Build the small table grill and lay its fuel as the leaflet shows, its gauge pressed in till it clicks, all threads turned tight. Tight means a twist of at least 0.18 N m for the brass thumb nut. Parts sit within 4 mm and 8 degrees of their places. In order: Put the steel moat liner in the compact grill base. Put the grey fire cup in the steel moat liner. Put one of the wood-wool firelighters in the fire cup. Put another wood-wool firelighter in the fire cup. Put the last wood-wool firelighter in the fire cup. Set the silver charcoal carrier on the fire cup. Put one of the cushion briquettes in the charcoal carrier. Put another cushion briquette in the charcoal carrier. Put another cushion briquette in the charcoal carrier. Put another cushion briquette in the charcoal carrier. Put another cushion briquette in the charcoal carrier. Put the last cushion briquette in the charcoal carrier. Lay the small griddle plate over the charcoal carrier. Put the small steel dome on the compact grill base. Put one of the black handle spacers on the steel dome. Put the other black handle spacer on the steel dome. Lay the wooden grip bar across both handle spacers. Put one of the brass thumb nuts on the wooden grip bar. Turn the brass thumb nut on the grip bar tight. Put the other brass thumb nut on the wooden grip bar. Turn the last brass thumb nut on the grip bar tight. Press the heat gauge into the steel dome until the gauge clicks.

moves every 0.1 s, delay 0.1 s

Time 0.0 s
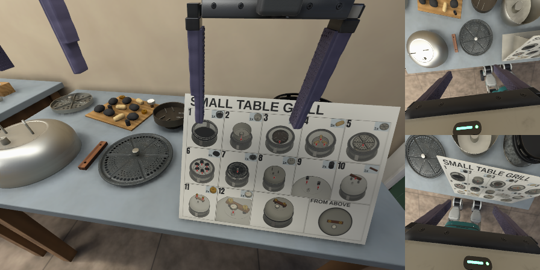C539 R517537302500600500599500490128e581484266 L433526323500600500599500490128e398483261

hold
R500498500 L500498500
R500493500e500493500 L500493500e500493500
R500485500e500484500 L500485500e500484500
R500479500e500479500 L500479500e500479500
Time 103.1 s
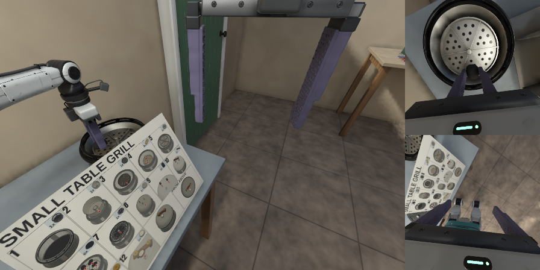C539 R517537302500600500599500490128e582484266 L405612367500600500576500435037e396537293

L500510500501500500510
L500502500501500500509
hold
hold
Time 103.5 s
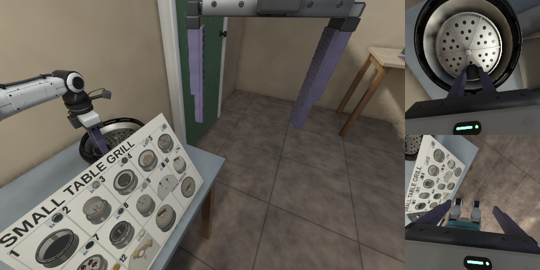C539 R517537302500600500599500490128e582484266 L405616367500600500576500435047e395540293

hold
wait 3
L500491500
L500482500
L500472500e500484500
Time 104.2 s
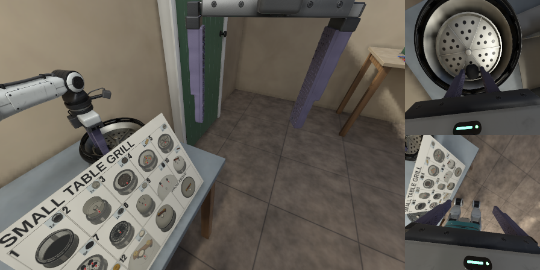C539 R517537302500600500599500490128e582484266 L405615367500600500576500435046e395539292

L500467500
L501471500
L500480500
L500490500
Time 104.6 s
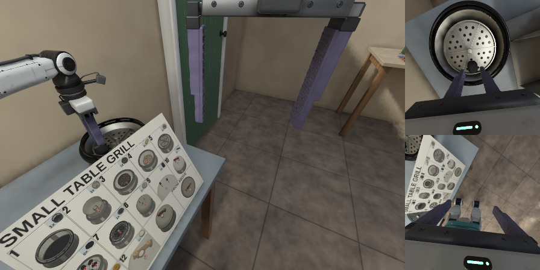C539 R517537302500600500599500490128e582484266 L405602367500600501576501435046e395533292

hold
hold
hold
B499500504
B499500516
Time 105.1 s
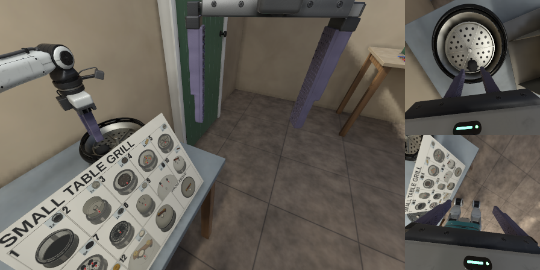C539 R517537302500600500599500490128e582484266 L405600367500600500576500435046e395532292

B500500532
R498500500 L497500499 B500500547
B499500559
B499500566
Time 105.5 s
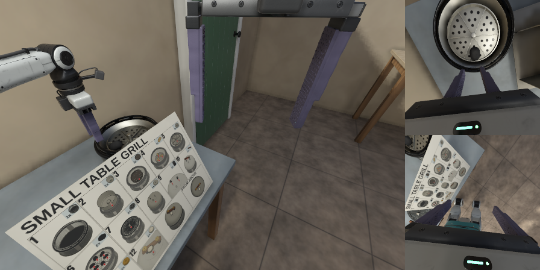C539 R517537302500600500599500490128e581484266 L405600367499600500576501435046e395532292

L500499499 B499500569
L500500500 B499500566
B499500559
B499500547
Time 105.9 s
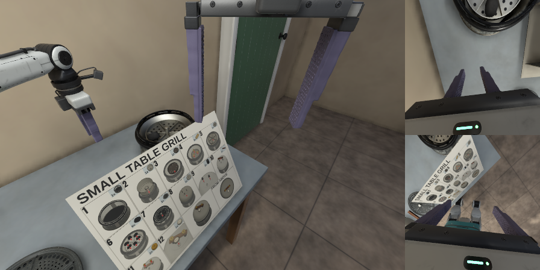C539 R517537302500600500599500490128e581484266 L405600367500600500576500435046e395532292

B500500533
L502500500 B500500516
R502500500 L503500501
R502500500
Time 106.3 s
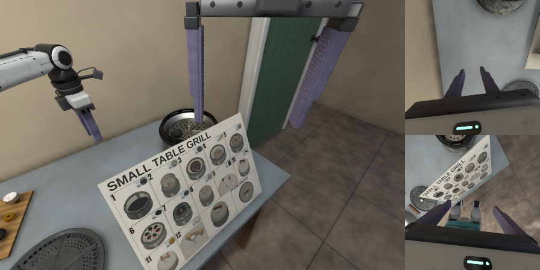C539 R517537302500600500599500490128e581484266 L405600367500600501576500435046e395532292

hold
hold
L491502494501497499500
L481504486501492499500
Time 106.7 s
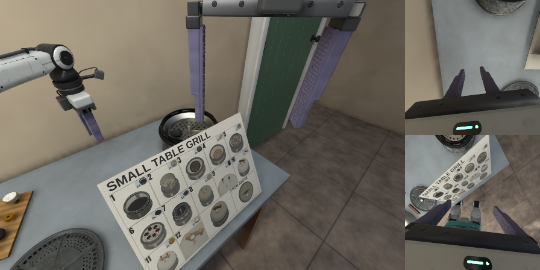C539 R517537302500600500599500490128e582484266 L405600367500600500576500435046e395532292

L466507475502487498500
L455510467503483498500
L449512463504480498500
L448512462504479498500
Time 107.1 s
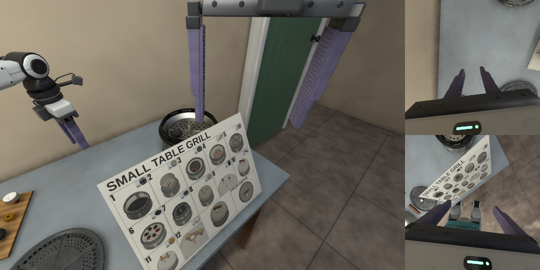C539 R517537302500600500599500490128e582484266 L392603357501600504586501450046e381534280

L447512461503479498500
L446512461503479498500
L446512461504479499500
L446511461504479500500
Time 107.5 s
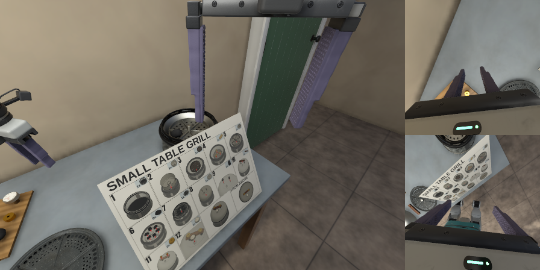C539 R517537302500600500599500490128e582484266 L369608340502599510598500479046e368538258

L446511462504480500500
L446512462504480500500
L445512461504479500500
Re500500500 L445512461504479501500e498507468
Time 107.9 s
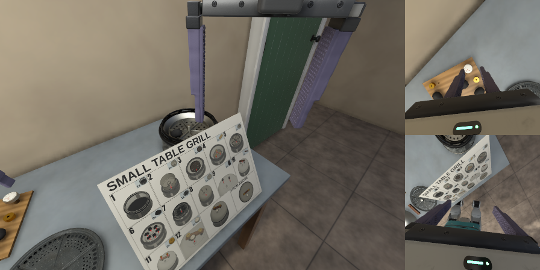C539 R517537302500600500599500490128e582484266 L345613323498599517599500511046e363540239

L445512461504479502500
L446512462504479502500
L448511462503480502500
L452511466503482502500
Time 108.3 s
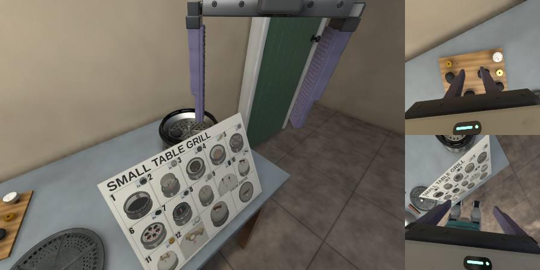C539 R517537302500600500599500490128e582484266 L321618306491597521591500541046e362543226

L464512475502487502500
L477511484501492501500
L489506493500496501500
L497502498
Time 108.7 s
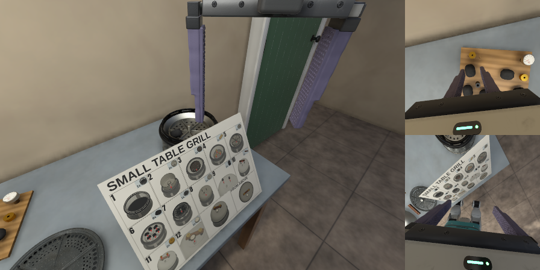C539 R517537302500600500599500490128e582484266 L305623295485596522581499559046e363543223

hold
L500500500
L499500500500499500500
L499502500500496500500
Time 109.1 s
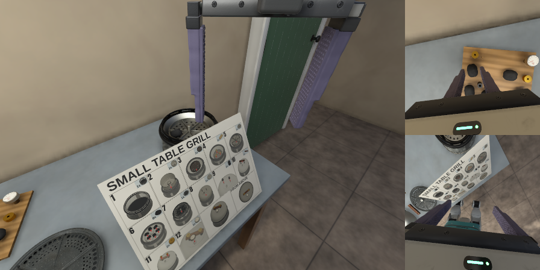C539 R517537302500600500599500490128e582484266 L304624294484596522580500560046e363543223

L499506499500494500500
L499519500
L499529500
L500522500
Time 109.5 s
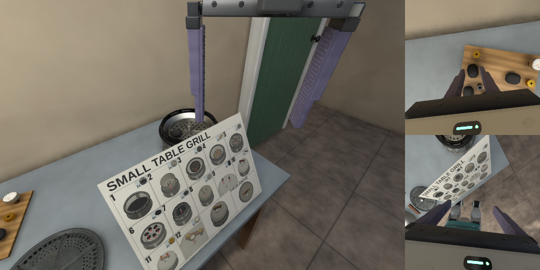C539 R517537302500600500599500490128e582484266 L304629294482596521576500565046e362543225

L500509499
L500502500
hold
hold
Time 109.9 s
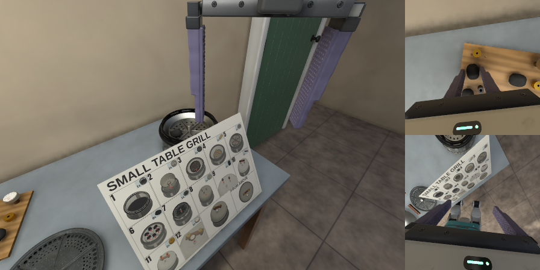C539 R517537302500600500599500490128e582484266 L304634294482596521576500565046e362543227

L500500500500499500486
hold
hold
hold
hold
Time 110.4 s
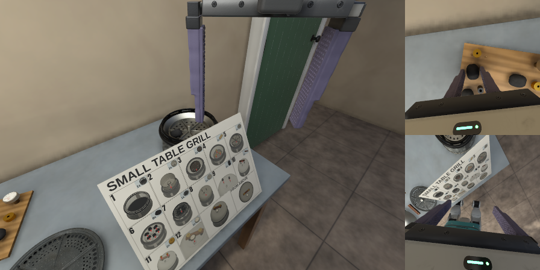C539 R517537302500600500599500490128e582484266 L304634294482596521576500565046e362543227

hold
hold
L500500500500500500492
hold
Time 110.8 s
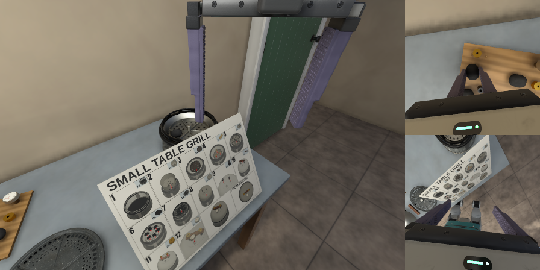C539 R517537302500600500599500490128e582484266 L304634294482596521576500565038e362543227

hold
hold
hold
L501500501
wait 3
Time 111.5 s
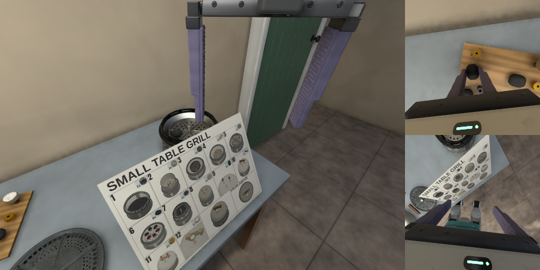C539 R517537302500600500599500490128e582484266 L304634294482596521576500565037e362543227

L501490501500501500500
L505480502e500503490
L518476508500502500500
L533477516500504500500
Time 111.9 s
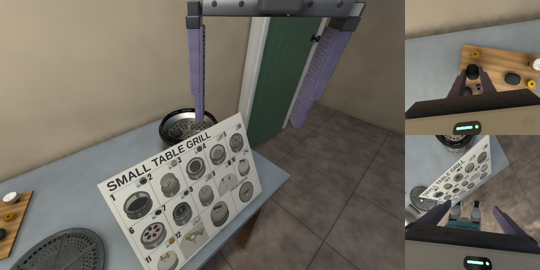C539 R517537302500600500599500490128e582484266 L306628295482596521577500564037e362543225

L545482523500506500500
L553487527500506500500
L557490528500506499500
L558490528500507499500
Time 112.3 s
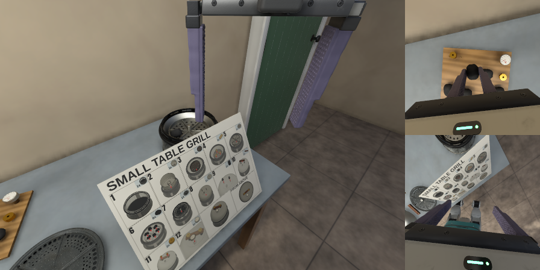C539 R517537302500600500599500490128e582484266 L326621306483596522582501558037e363542221

L558490528500508499500e500502512
L558490529500507499500
L557490529500507499500
L557491528500507500500
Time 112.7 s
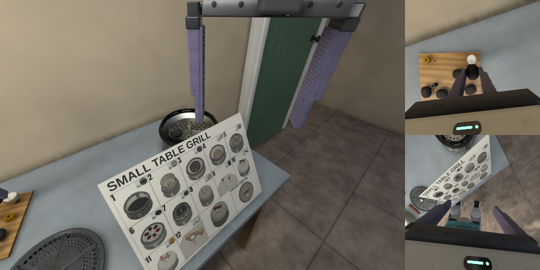C539 R517537302500600500599500490128e582484266 L351616318486596524587500549037e362543226

L558490529500507500500
L558490529500507499500
L557490528500507499500
L557490528500507499500
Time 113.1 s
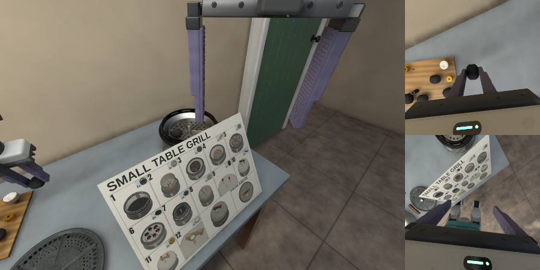C539 R517537302500600500599500490128e582484266 L373613329488596525591501541037e363541239

L558490528500507500500
L558490528500507500500e515492543
L557490529501508499500e519489544
L557489529501508499500e523491545
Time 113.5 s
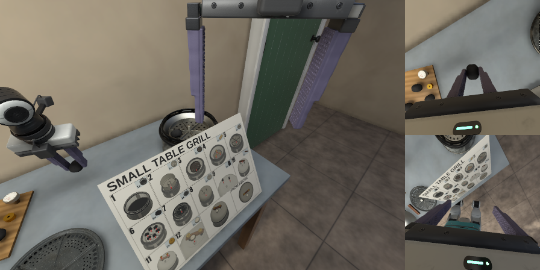C539 R517537302500600500599500490128e582484266 L401608343491596526596501530037e368538258

L557489528500507500500e526492543
L557490528500507500500
L557489529501507500500
L558490528501507499500
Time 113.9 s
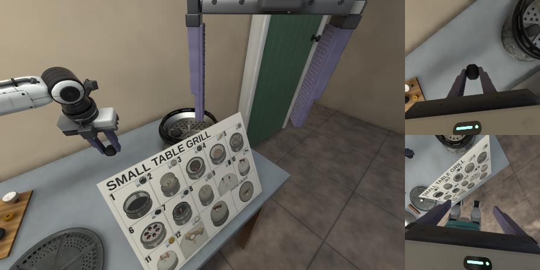C539 R517537302500600500599500490128e581484266 L426603355494596527598501519037e380534277

L557490527500507499500
L557490528500507500500
L557492529501507500500e549494531
L558494529501507500500e551496526
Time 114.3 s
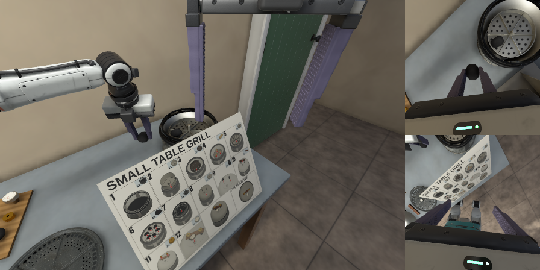C539 R517537302500600500599500490128e581484266 L452599367497596526600500509037e398532294

L556496528501507500500e555499523
L555501527501507499500e555504518
L549508525501506499500e553509513
L542515521501505500500e550513508
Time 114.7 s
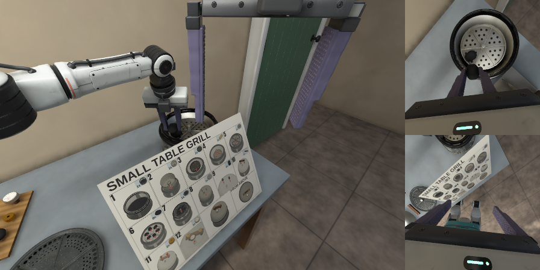C539 R517537302500600500599500490128e582484266 L476598379501596526600500498037e422532304

L527520514502503500500e534513505
L513520508502502500500e516511502
L503513504
hold
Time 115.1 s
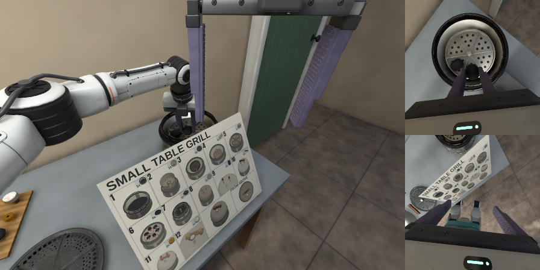C539 R517537302500600500599500490128e582484266 L486606384502596528600500494037e438537307

hold
hold
L498502500
L497506499
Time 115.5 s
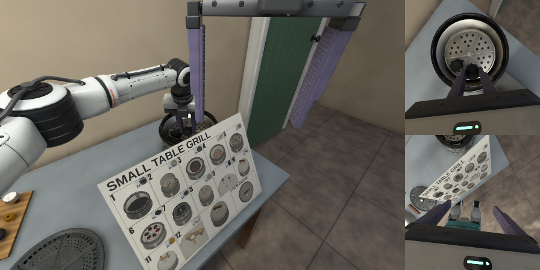C539 R517537302500600500599500490128e582484266 L486607384502596528600500494037e438538307

L497518499
L499526500
L500521500
L500509501500500500510
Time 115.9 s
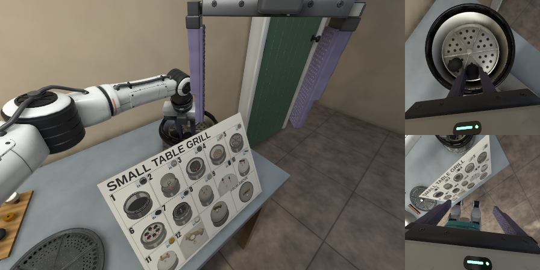C539 R517537302500600500599500490128e582484266 L485615384502596528600500494037e438541307

L500502500500500500509
hold
hold
hold
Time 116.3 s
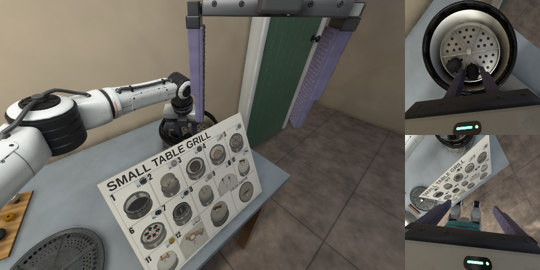C539 R517537302500600500599500490128e582484266 L485616384502596528600500494046e438543307

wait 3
L500489500
L498477499
L491466495499499500500
L481463489499497500503e476476498
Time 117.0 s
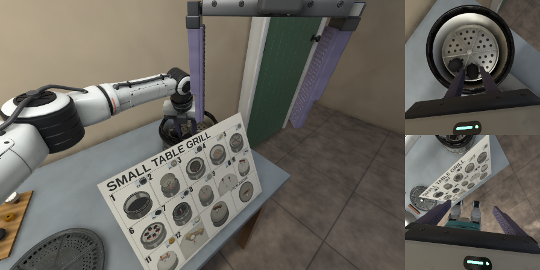C539 R517537302500600500599500490128e582484266 L485613384502596528600500494046e437540307

L467474480498496500500
L455489472497495500500
L447498468497494500500
L445501465497494500500
